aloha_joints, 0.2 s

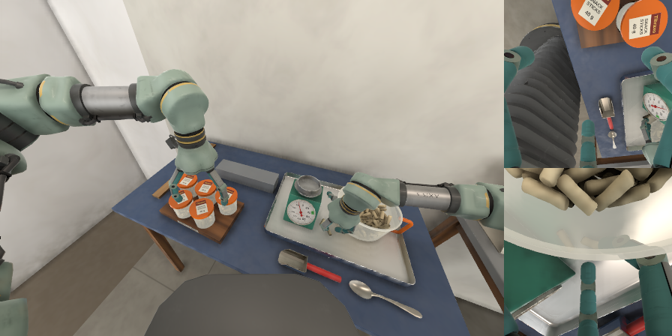R joints 87 59 -105 124 -138 88 53, 436 -286 824, 19 -3 -98, -97 15 -19, 90, tips 0 -117 122, 18 11 147, -18 11 147. L joints 112 34 -96 115 -105 107 40, 420 126 1029, 0 0 -100, 100 -9 0, 119, tips 0 68 147, 59 -33 147, -59 -34 147. Torso joints 323. Base. Head 0 40. Camera 110 -1 1367, 76 0 -65, 0 -100 0
[1.962, 0.591, -1.680, 2.002, -1.825, 1.863, 0.706, 0.84, 0.000, 0.068, 0.147, 0.059, -0.033, 0.147, -0.059, -0.034, 0.147, 1.522, 1.025, -1.835, 2.163, -2.413, 1.530, 0.918, 0.63, 0.000, -0.117, 0.122, 0.018, 0.011, 0.147, -0.018, 0.011, 0.147, 0.323, 0.000, 0.000, 0.000, 0.000, 0.699]

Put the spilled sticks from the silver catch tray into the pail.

[1.962, 0.591, -1.680, 2.002, -1.824, 1.863, 0.706, 0.84, 0.000, 0.068, 0.147, 0.059, -0.034, 0.147, -0.059, -0.034, 0.146, 1.485, 1.019, -1.845, 2.153, -2.454, 1.496, 0.925, 0.64, 0.000, -0.117, 0.122, 0.018, 0.010, 0.147, -0.018, 0.010, 0.146, 0.323, 0.000, 0.000, 0.000, 0.001, 0.699]
